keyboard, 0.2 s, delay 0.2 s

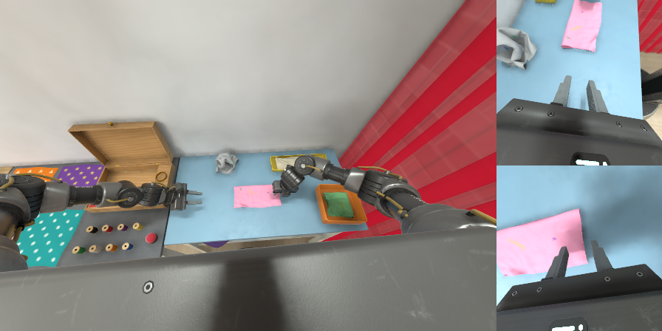R 164 795 347, -8 99 12, 100 7 4, 43. L -229 733 293, 70 69 20, 8 21 -98, 30. Base. Head -5 57. Camera 838, 0 84 54, 100 0 0

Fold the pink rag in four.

R> f10
